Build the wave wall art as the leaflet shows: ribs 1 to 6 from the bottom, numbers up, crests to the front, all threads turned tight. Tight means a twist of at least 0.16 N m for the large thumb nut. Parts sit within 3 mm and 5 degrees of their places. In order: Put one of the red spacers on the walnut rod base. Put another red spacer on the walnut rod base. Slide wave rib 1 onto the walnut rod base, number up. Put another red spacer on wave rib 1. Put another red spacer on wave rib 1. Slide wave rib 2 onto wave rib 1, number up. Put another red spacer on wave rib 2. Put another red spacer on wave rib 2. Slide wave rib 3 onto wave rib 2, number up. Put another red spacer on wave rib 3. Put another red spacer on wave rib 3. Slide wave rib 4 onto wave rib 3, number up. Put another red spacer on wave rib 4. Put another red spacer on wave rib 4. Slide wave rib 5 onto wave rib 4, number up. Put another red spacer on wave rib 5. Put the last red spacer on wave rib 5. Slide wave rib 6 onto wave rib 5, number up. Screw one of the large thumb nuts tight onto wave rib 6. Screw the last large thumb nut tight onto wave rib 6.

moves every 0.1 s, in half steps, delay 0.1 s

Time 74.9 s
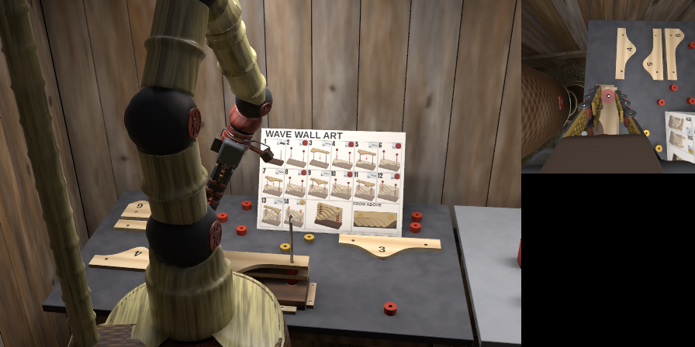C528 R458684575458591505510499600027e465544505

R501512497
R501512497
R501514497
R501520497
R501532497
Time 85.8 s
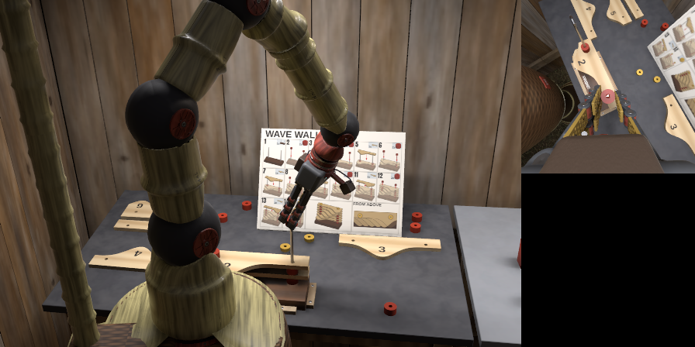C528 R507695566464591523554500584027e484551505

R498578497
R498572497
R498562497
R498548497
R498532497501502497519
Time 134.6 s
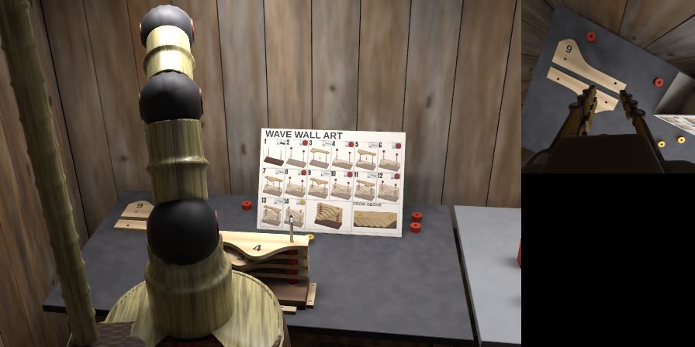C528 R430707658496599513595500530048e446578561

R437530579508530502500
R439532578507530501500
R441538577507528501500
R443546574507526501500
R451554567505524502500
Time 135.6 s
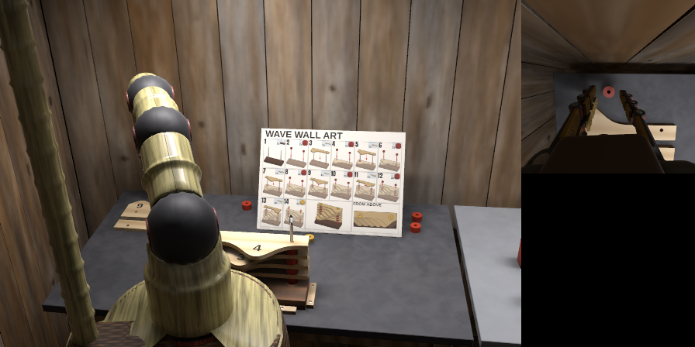C528 R406732691503598520599500488048e429621582

hold
hold
R503516498
R505532497
R505538497
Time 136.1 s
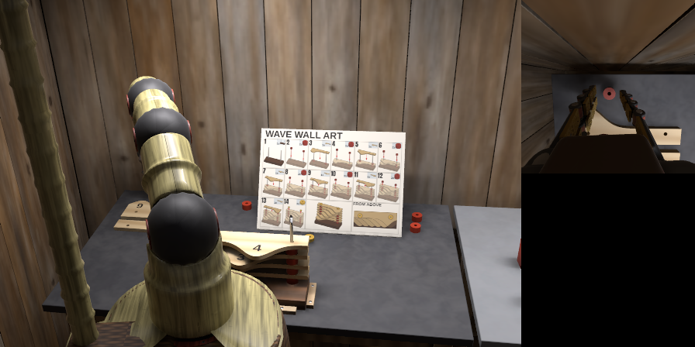C528 R406737691502598521599500488048e428625583

R503530498502500499468
R502520496
R502512495
R501502497501500502500
hold
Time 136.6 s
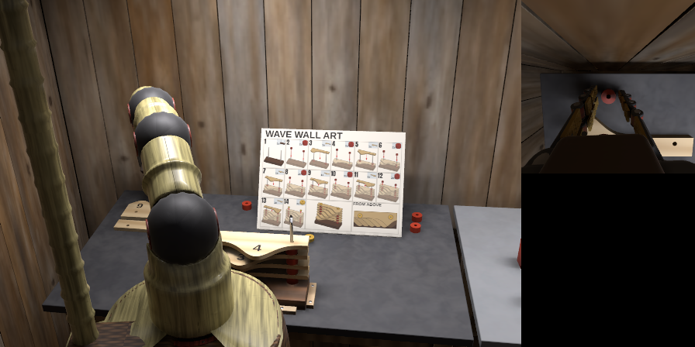C528 R406743691503598522599500488040e428629584

R503496498
hold
hold
hold
hold
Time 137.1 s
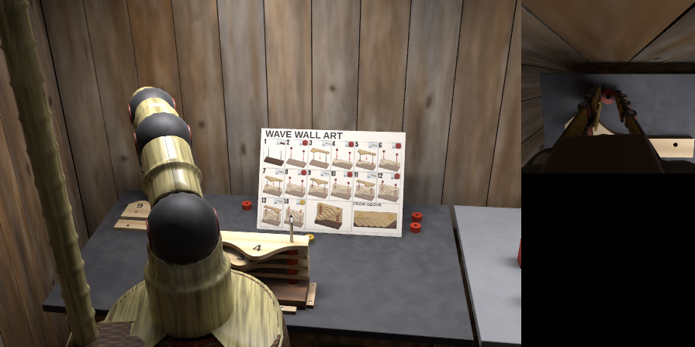C528 R406743691502598522599500487028e428630584

hold
R502494496
hold
hold
R503490494
R506480487500504500500
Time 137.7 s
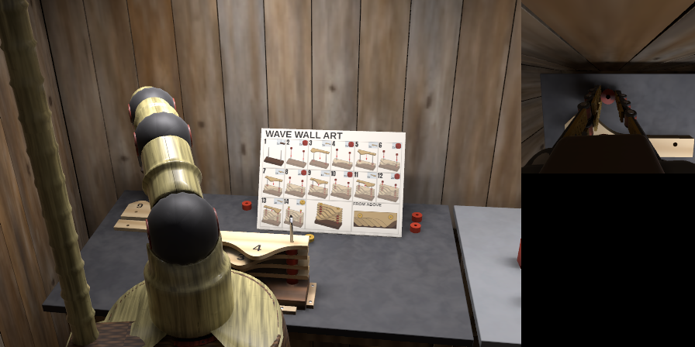C528 R406743691502598522599500488028e428629584

R517460465500510500500
R527442443500516500500
R535430427500520500500
R537430419497524499500
R538434417496528500500
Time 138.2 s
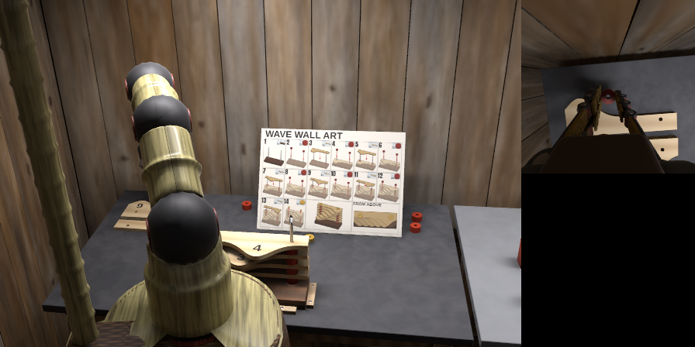C528 R412731678505597523597501475028e431604574

R539438418496530500500
R542440416495532498500
R541440415493534499500
R540440413496534500500
R542442412496536500500
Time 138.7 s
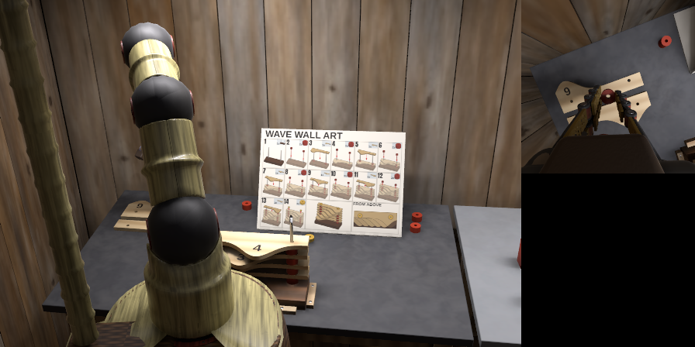C528 R420716658509598519587501451028e435585563

R542444412496536500500
R543446414496536500500
R542448412497538499500
R542448412499538498500
R543450409499536498500
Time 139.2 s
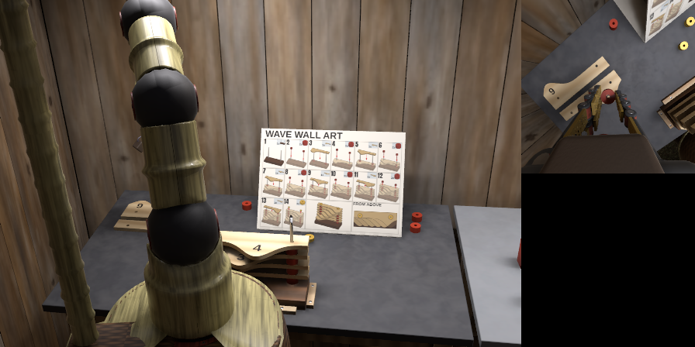C528 R431702635513598514567501426028e440567546

R543452406499536498500
R543454406498536497500
R543456406498534497500
R544460408498532497500
R545464405497532499500
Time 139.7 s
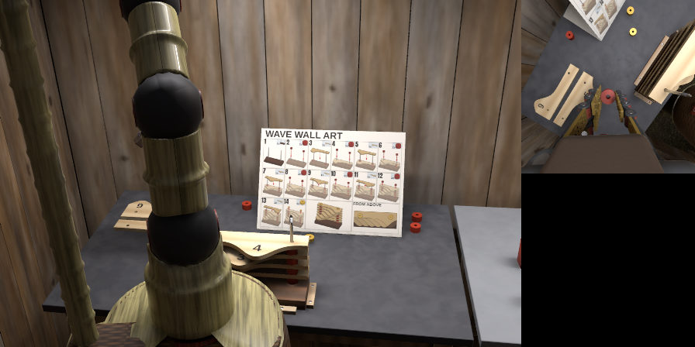C528 R441690610519598510540502408028e446554525

R546470403497530499500
R546474403499528498500
R542482407498524497500
R536490417497520499500
R528496440497514499500
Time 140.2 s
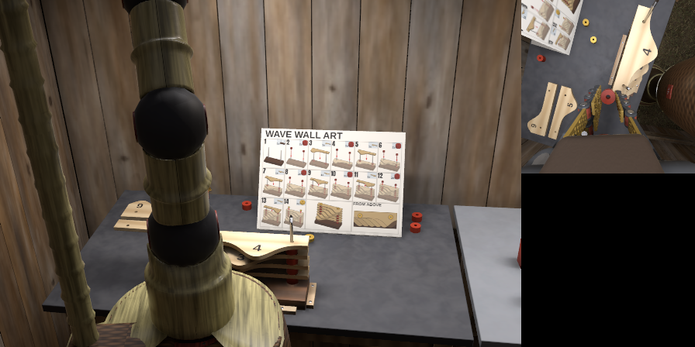C528 R453684584521598505515502401028e451546504

R519498464497508499500
R509498483
hold
hold
R502498496
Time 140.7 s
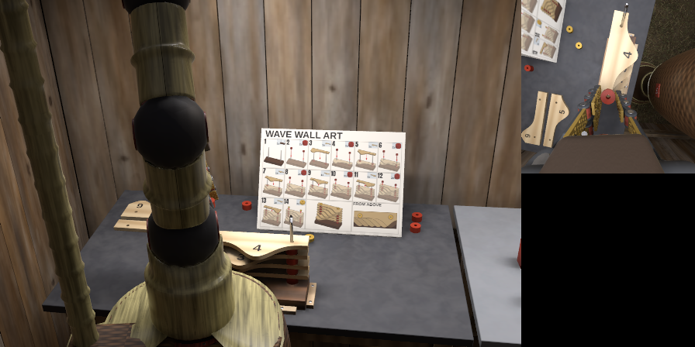C528 R456684576522598502508500400028e453545498

hold
hold
R503498498
hold
hold
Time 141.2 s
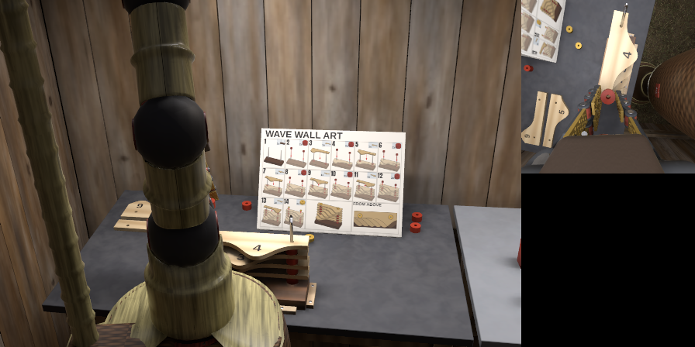C528 R456684575522598502508500400028e453545498

hold
R502502499
R502508499
R502512499
R503512498
R503512498
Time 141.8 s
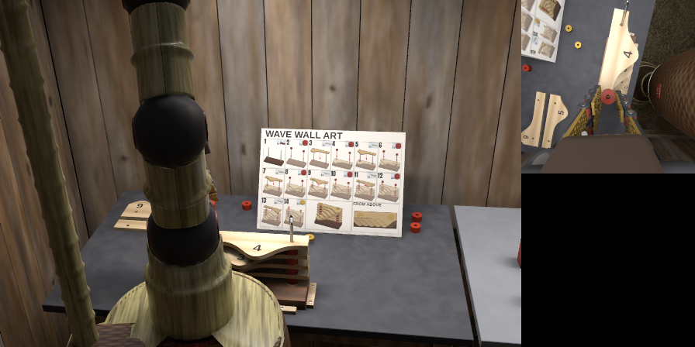C528 R456686576522598502508500400028e453546500

R503516498
R502528499
R501542497
R501556497
R502560499
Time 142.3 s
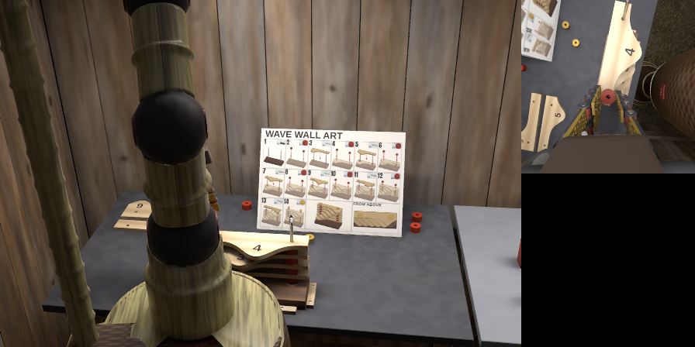C528 R456694575522598502508500400028e452548505

R502552496
R502536496503500501518
R502518496
hold
hold
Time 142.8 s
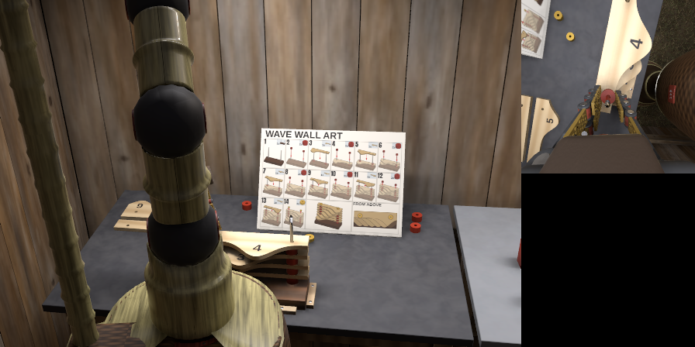C528 R456706576522598502508500400028e451553514

hold
hold
hold
hold
hold
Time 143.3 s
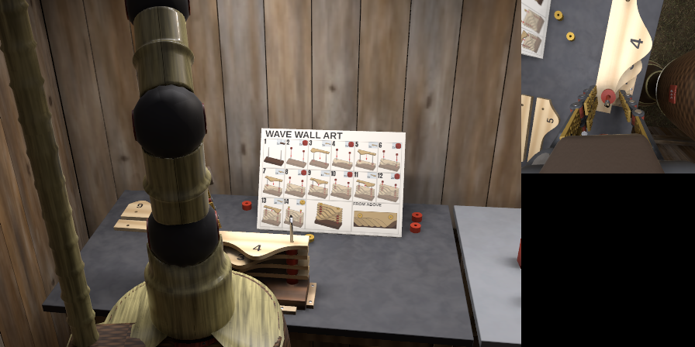C528 R456706576522598503508501400046e451553513

hold
hold
hold
R501496502
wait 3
R502482496
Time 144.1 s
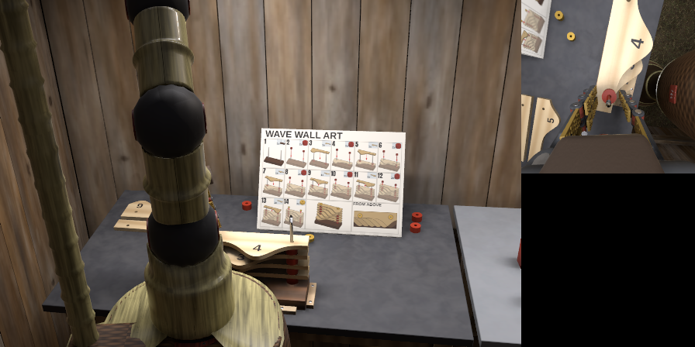C528 R456706576522598502508501400046e451554514

R502462496499500498500
R500434496
R500412496500500496500
R501404506502500495500
R503410521500500496500
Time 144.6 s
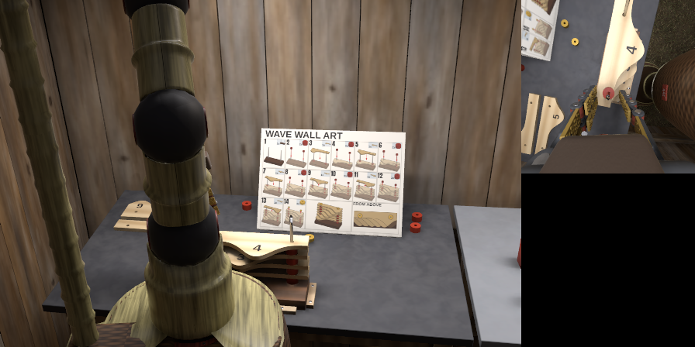C528 R456693576524597503508501400046e452548504

R508430546499500494500
R512454569499502494500
R515480588499502494500
R518496600501500493503
R521510601501500493500
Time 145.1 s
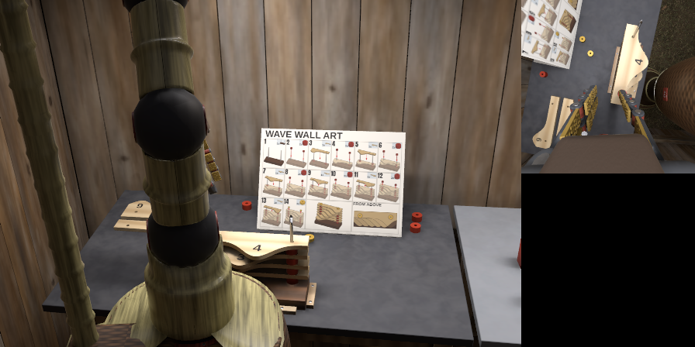C528 R459678593529596502507500400046e451548512

R522520600502500492500
R521530598504498491500
R520538597504498491500
R518544593502500492500
R518548593502500492500
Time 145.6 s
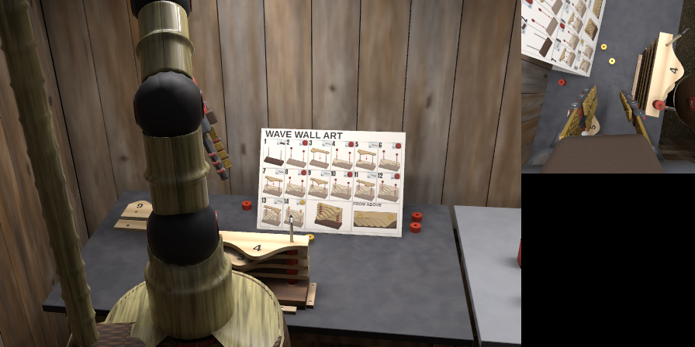C528 R463684617535594502507499400049e449557532

R519552590503498494500
R520556588503498494500
R518560584504498495500
R517564582504498495500
R516568581
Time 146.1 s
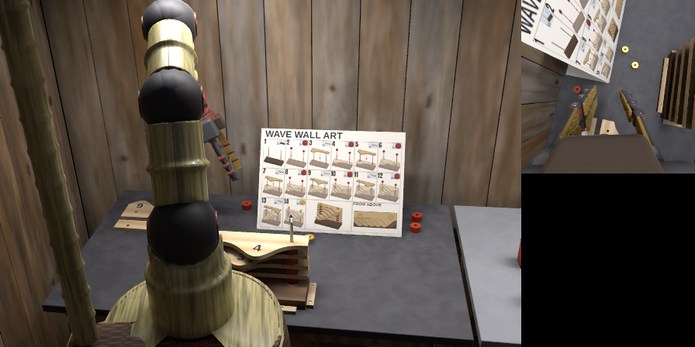C528 R468700642541591501507498400049e448575556

R516572576
R514576573
R513578568
R511576560
R510570550
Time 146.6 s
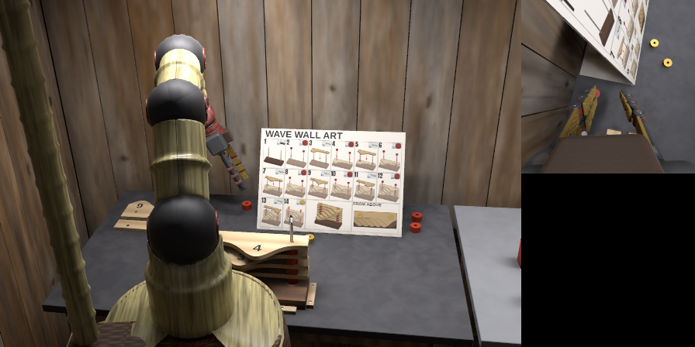C528 R472720663542591502507498400049e449599574

R507550533
R504530519
R502510508
hold
hold
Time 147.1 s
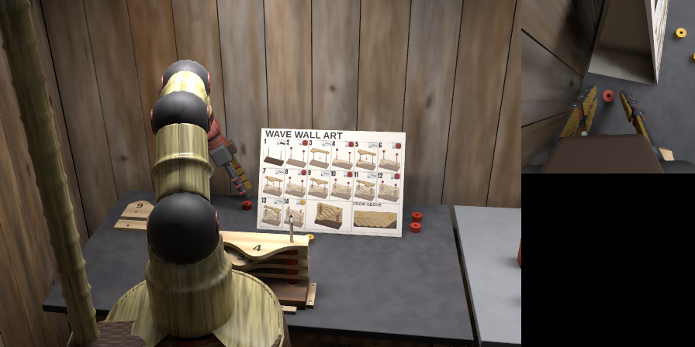C528 R474732672542591503508499400049e450613580

R502498496502500499500
hold
hold
R503512498
R503530498
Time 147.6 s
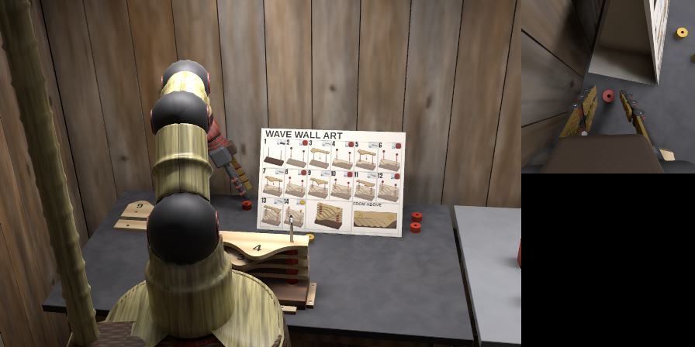C528 R474733672543590503508500400049e449613580

R504540495
R503534498500500500467
R501522497
R501512497
hold
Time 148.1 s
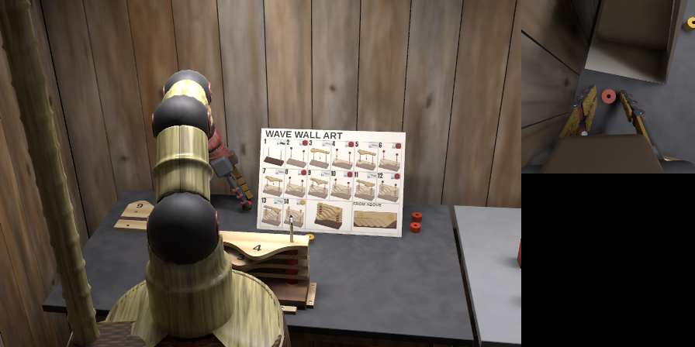C528 R474742672543590503507499400049e449620582

R502498496
hold
hold
hold
hold
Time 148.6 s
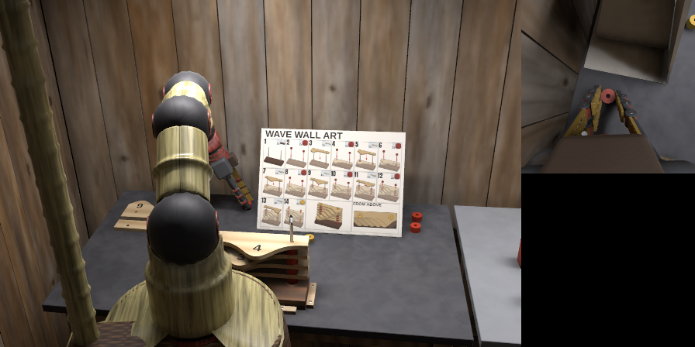C528 R474742672543590503507500400028e449620582

R502488496
R501476490
R499448473
R497426454
R499410441
